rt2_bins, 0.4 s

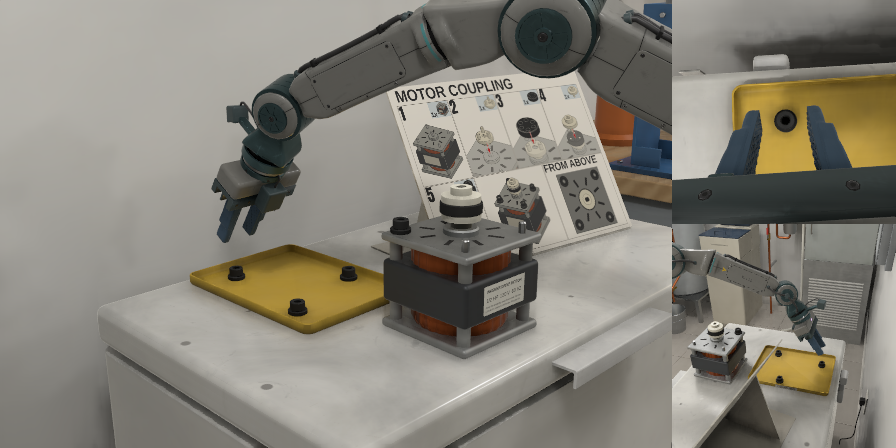R 802 230 83, 54 -3 -84, -4 -100 1, 36. Camera -86 934 423, 67 -68 -29, -72 -69 -2

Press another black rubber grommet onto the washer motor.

0 134 129 120 127 128 128 172
